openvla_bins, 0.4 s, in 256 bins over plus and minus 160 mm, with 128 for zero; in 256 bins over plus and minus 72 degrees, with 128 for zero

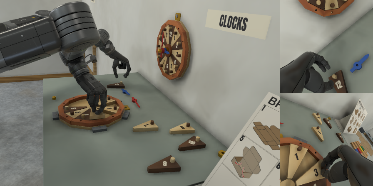R -160 62 841, -5 95 31, 87 20 -45, 5, tips 15 36 125, 23 55 126, 7 56 126, -10 42 58, -21 41 52. L -100 -95 1207, -5 92 39, -94 9 -33, 30, tips 15 -24 125, 24 -69 125, 6 -69 125, -10 -40 66, -21 -39 59. Base. Camera 455, 5 -92 -39

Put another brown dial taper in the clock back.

128 140 131 135 127 131 0 128 128 128 128 128 128 128 128 128 128 128 128 128 128 128 128 128 128 128 128 128 81 128 128 128 128 128 128 128 128 128 128 128 128 128 128 128 128 128 128
